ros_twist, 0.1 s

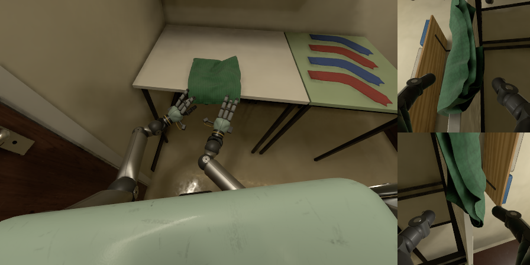R 584 -216 717, 84 -48 25, -25 7 97, 76, tips 0 -48 145, 23 103 129, 0 46 147, -23 100 131. L 629 -36 714, 45 -87 17, 25 -6 -97, 75, tips 0 47 145, 23 -102 130, 0 -45 147, -23 -103 129. Base. Head -6 59. Camera 121 -7 1261, 51 -6 -86, -11 -99 0

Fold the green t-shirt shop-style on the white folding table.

right_twist: {linear: {x: 0.046, y: -0.008, z: 0.000}, angular: {x: 0.00, y: 0.00, z: 0.00}}
right_gripper: {position: 0.076}
right_thumb: {thumb_x: 0.000, thumb_y: 0.000, thumb_z: 0.000}
right_index: {index_x: 0.000, index_y: 0.000, index_z: 0.000}
right_middle: {middle_x: 0.000, middle_y: 0.000, middle_z: 0.000}
right_ring: {ring_x: 0.000, ring_y: 0.000, ring_z: 0.000}
left_twist: {linear: {x: 0.047, y: -0.013, z: 0.005}, angular: {x: 0.00, y: 0.00, z: 0.00}}
left_gripper: {position: 0.076}
left_thumb: {thumb_x: 0.000, thumb_y: 0.000, thumb_z: 0.000}
left_index: {index_x: 0.000, index_y: 0.000, index_z: 0.000}
left_middle: {middle_x: 0.000, middle_y: 0.000, middle_z: 0.000}
left_ring: {ring_x: 0.000, ring_y: 0.000, ring_z: 0.000}
cmd_vel: {linear: {x: 0.000, y: 0.000}, angular: {z: 0.00}}
head: {pan: 0.00, tilt: 0.00}
